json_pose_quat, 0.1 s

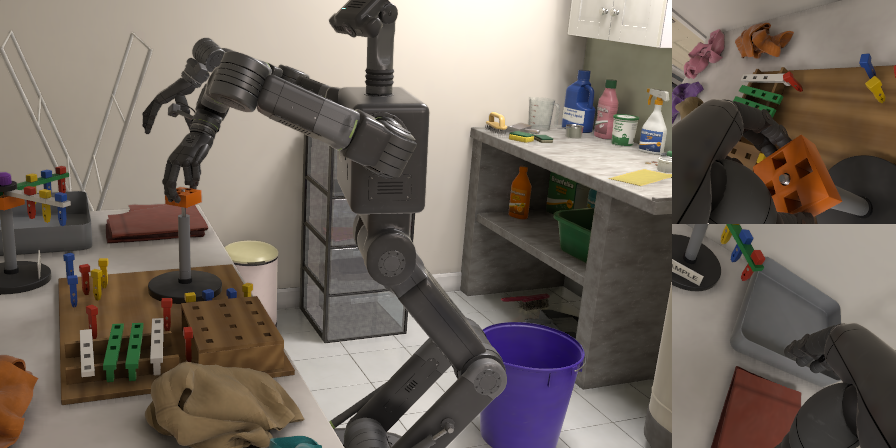R 498 -315 1126, 0 0 -100, 100 0 0, 96, tips 15 -12 123, 21 106 124, 4 106 125, -13 107 122, -28 104 102. L 444 29 1049, 0 0 -100, -54 -84 0, 52, tips 15 -13 125, 24 -80 125, 6 -80 125, -10 -43 56, -22 -42 51. Base. Camera 324 1787 1542, -12 -94 -30, -99 12 4
{"right": {"position": [0.498, -0.315, 1.126], "rotation": [0.002, -0.707, -0.707, 0.000], "gripper": 0.096, "thumb": [0.015, -0.012, 0.123], "index": [0.021, 0.106, 0.124], "middle": [0.004, 0.106, 0.125], "ring": [-0.013, 0.107, 0.122], "little": [-0.028, 0.104, 0.102]}, "left": {"position": [0.444, 0.029, 1.049], "rotation": [0.002, -0.959, 0.283, 0.001], "gripper": 0.052, "thumb": [0.015, -0.013, 0.125], "index": [0.024, -0.080, 0.125], "middle": [0.006, -0.080, 0.125], "ring": [-0.010, -0.043, 0.056], "little": [-0.022, -0.042, 0.051]}, "base": [0.000, 0.000, 0.000]}

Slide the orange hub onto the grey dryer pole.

{"right": {"position": [0.498, -0.316, 1.126], "rotation": [0.002, -0.707, -0.707, -0.001]}, "left": {"position": [0.444, 0.029, 1.044], "gripper": 0.038, "thumb": [0.018, -0.050, 0.115], "index": [0.022, -0.059, 0.121], "middle": [0.005, -0.060, 0.120], "ring": [-0.010, -0.042, 0.056], "little": [-0.021, -0.042, 0.051]}}
